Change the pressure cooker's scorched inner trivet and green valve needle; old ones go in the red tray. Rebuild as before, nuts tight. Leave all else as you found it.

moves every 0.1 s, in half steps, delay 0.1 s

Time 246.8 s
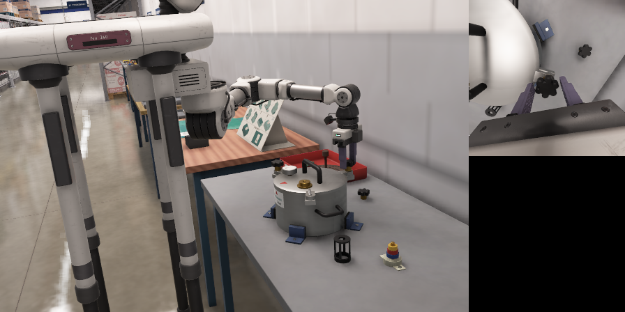C518 R582629596500600500561500579050e507567648

R500500500500384500500
R500500500500384500500
R500500500502382501500e500496500
R500500500502382501500
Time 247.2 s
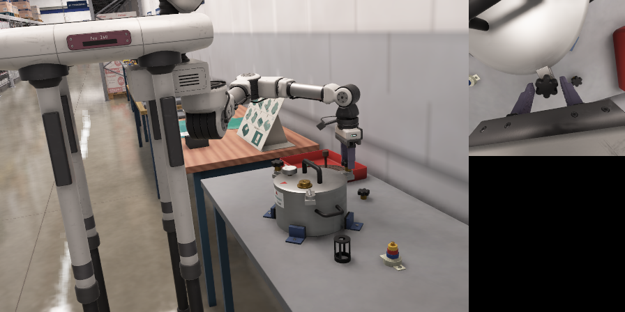C518 R582629597500600500479500598050e507565647

R500500500500384500500
R502500501501384498500
R500500500501382498500
R500498500500382500500
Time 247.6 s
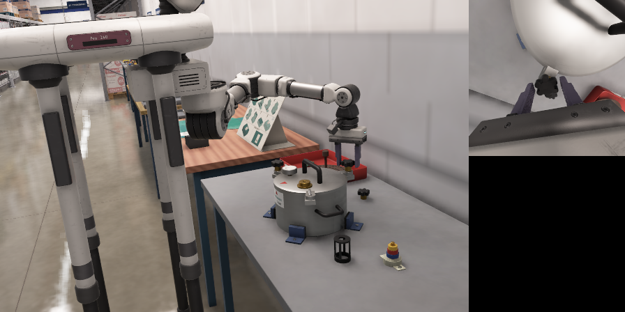C518 R582630596500600500407500537050e507562647

R500498500500382500500
R500500500500390500460
R500502500500432500460
R500500500500476500460
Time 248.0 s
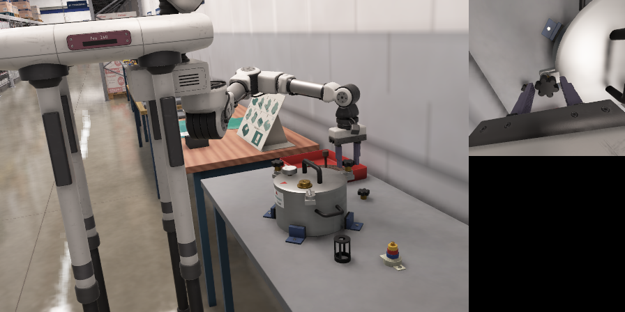C518 R582629597500600500406500465045e507559646

R500500500500496500460
R502498501500500500490
R502498501500500500490
R502498501500500500490
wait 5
R502500501500550500500
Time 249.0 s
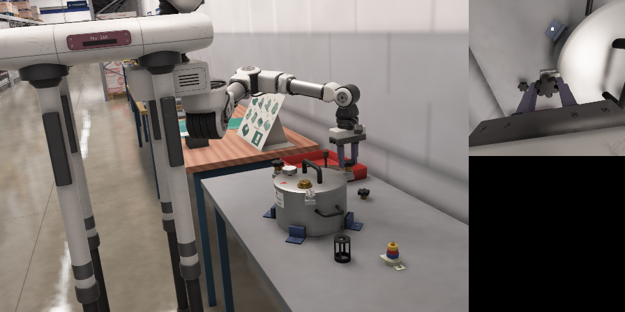C518 R582630597500600500407500464039e507559646

R500500500500598500500e499520504
R500500500500616500500
R500500500500616500500
R500500500500618500500
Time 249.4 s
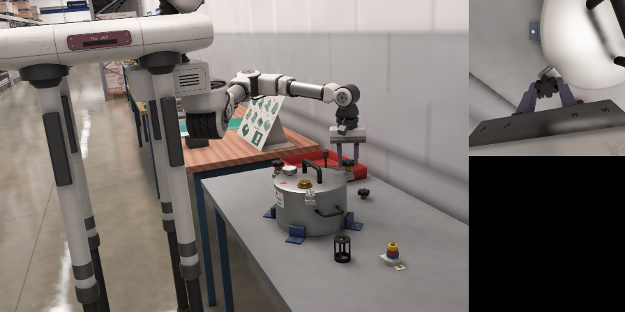C518 R582630597500600500405500530039e507562647

R500500500499618502500
R500500500499618502500
R500500500500618500500
R500500500500618500500
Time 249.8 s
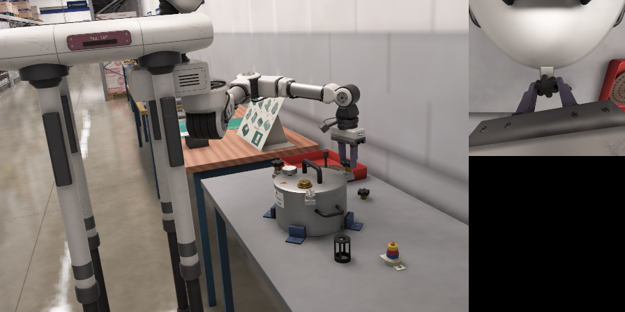C518 R582630596500600500462500592039e507564647

R500500500500616500500e502516501
R500500500500616500500
R500500500500618500500
R500500500500618500500
